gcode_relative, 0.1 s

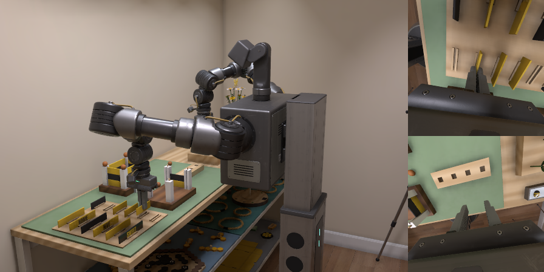R 455 -334 190, 0 0 -100, -1 -100 0, 37. L 452 189 56, 0 0 -100, 100 -3 0, 3. Base. Camera -464 1445 727, 44 -86 -25, -89 -45 -2

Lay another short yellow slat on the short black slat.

T2 G91 G1 X-0.4 Y-12.3 Z14.9 A-0.1 B0.0 C-4.6 S0.0
